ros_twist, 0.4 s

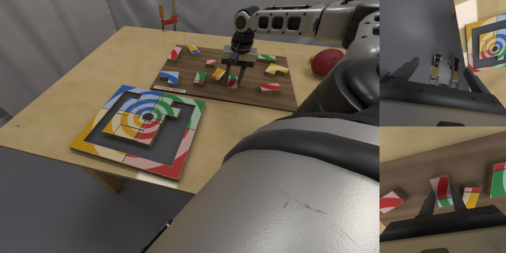R 354 -565 797, 0 0 -100, 85 53 0, 38. L 388 112 1068, 0 0 -100, 0 -100 0, 110. Base. Head -46 52. Camera 93 -54 1191, 43 -45 -78, -72 -70 0

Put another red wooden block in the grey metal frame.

right_twist: {linear: {x: 0.001, y: 0.018, z: 0.075}, angular: {x: 0.00, y: 0.00, z: 0.00}}
right_gripper: {position: 0.000}
left_twist: {linear: {x: 0.000, y: 0.000, z: 0.000}, angular: {x: 0.00, y: 0.00, z: 0.00}}
left_gripper: {position: 0.110}
cmd_vel: {linear: {x: 0.000, y: 0.000}, angular: {z: 0.000}}
head: {pan: 0.00, tilt: 0.00}
